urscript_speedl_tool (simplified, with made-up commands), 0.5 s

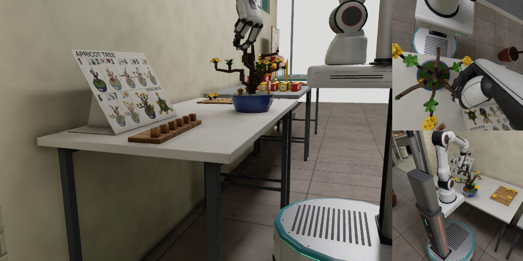R 185 -85 1443, -38 83 41, 46 56 -69, 7, tips 21 51 176, 33 80 178, 9 79 178, -14 61 80, -31 60 72. Base. Camera 945, 0 19 98, 100 2 0

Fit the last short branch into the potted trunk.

speedl(in_tool([0.003, 0.014, 0.019, 0.01, -0.02, 0.01]), a=5)
rq_move(255)
set_thumb([0.000, 0.000, 0.000])
set_index([0.000, 0.000, 0.000])
set_middle([0.000, 0.000, 0.000])
set_ring([0.000, 0.000, 0.000])
set_little([0.000, 0.000, 0.000])
set_base([0.000, 0.000, 0.000])
